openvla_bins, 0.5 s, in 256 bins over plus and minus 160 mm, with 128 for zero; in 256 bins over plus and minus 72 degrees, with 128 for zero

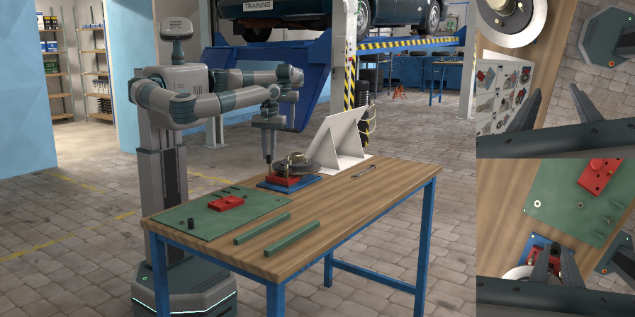R 124 -9 1801, 2 96 27, -91 -9 40, 21. L 226 -159 2177, 3 96 27, -95 -5 31, 60. Base. Camera 621, -3 -96 -27

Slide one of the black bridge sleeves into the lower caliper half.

170 133 147 128 119 125 24 128 128 128 128 128 128 120 128 128 128
